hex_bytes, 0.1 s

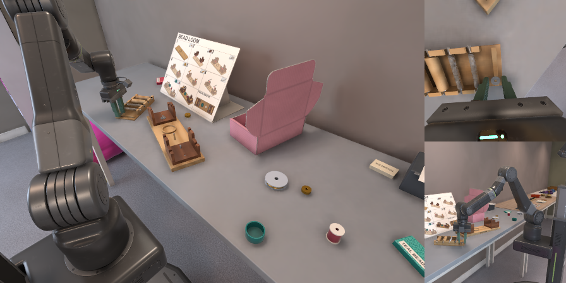R -425 489 897, 0 100 0, -26 0 -97, 28. Base. Camera 514, -2 59 80, 100 3 0

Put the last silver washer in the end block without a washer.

7FD80B7FE800800800D7C800800800
